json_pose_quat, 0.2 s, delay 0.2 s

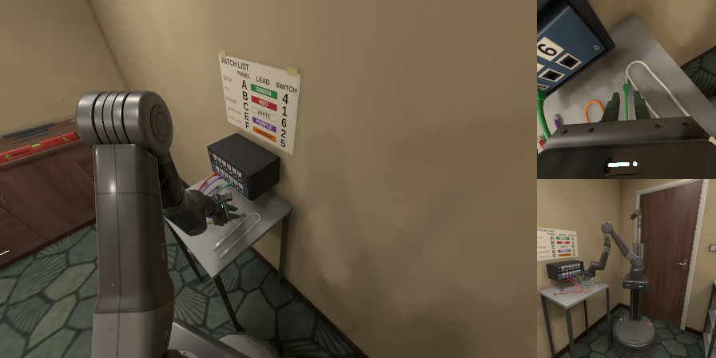R 189 -511 59, -28 -59 -76, -68 68 -27, 24. Base. Head -67 42. Camera -138 -80 718, 29 -69 -67, -92 -38 0
{"arm": {"position": [0.189, -0.511, 0.059], "rotation": [0.248, 0.316, -0.883, 0.244], "gripper": 0.024}, "base": [0.000, 0.000, 0.000], "head": [-1.177, 0.732]}

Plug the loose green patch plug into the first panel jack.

{"arm": {"position": [0.183, -0.525, 0.043], "rotation": [0.250, 0.308, -0.885, 0.241], "gripper": 0.021}, "base": [0.000, 0.000, 0.001]}
